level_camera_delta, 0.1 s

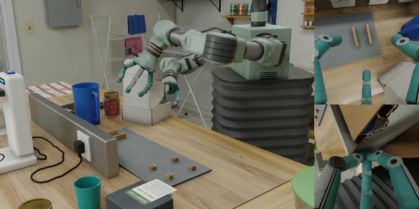R 43 459 1578, -3 63 -77, 29 75 60, 0, tips 0 -7 146, 7 3 147, -6 4 147. L -110 305 1298, -58 81 -7, -70 -45 55, 92, tips 0 54 146, 47 -27 146, -47 -27 147. Base. Camera 508, -1 28 96, 100 3 0

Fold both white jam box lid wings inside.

R501500482499507500500t500503499i494497497m504497497 L500500500500500500501t500501500i499500500m500500500 B500500500
